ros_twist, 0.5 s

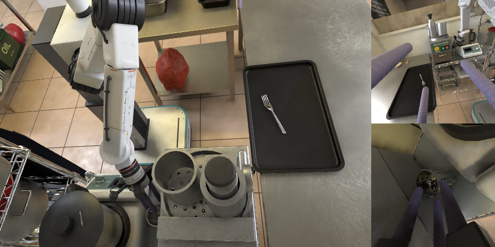R 292 -648 120, 27 -54 -80, -95 -4 -30, 43. L 601 74 359, -7 -100 -7, -100 6 3, 116. Camera 567 -784 940, -18 47 -86, 98 3 -19

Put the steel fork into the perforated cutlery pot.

right_twist: {linear: {x: -0.014, y: 0.031, z: 0.041}, angular: {x: 0.11, y: 0.05, z: -0.01}}
right_gripper: {position: 0.043}
left_twist: {linear: {x: 0.001, y: 0.000, z: 0.000}, angular: {x: 0.00, y: 0.00, z: 0.00}}
left_gripper: {position: 0.116}
